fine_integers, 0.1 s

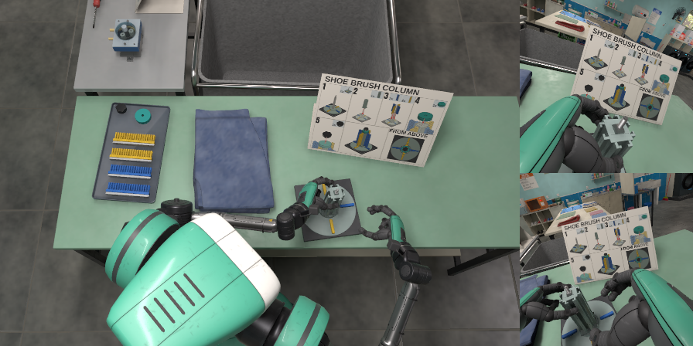R 434 -240 233, 1 75 -67, 100 0 1, 50, tips 15 14 124, 24 79 125, 6 80 125, -10 40 66, -22 39 60. L 480 -116 164, 51 -66 -55, -79 -61 0, 48, tips 15 -14 124, 24 -77 125, 6 -77 125, -10 -43 56, -22 -42 50. Base. Camera -36 -137 1531, 32 17 -93, 50 -86 1
43431,-24018,23315,-17245,-17290,-7857,5001,1516,1434,12390,2384,7912,12512,627,7957,12536,-1000,3983,6631,-2163,3894,6001,47976,-11604,16402,21961,-10810,11856,4825,1534,-1403,12425,2389,-7733,12549,581,-7723,12547,-1014,-4256,5551,-2181,-4157,5048,0,0,0

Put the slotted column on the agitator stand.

43408,-24004,23327,-17246,-17293,-7859,4989,1523,1417,12390,2380,7919,12510,612,7891,12538,-1004,3974,6625,-2141,3897,6012,47509,-10968,16869,22031,-10725,11891,5036,1534,-1303,12425,2396,-7845,12570,589,-7835,12546,-1028,-4283,5515,-2108,-4078,5103,-2,-10,2
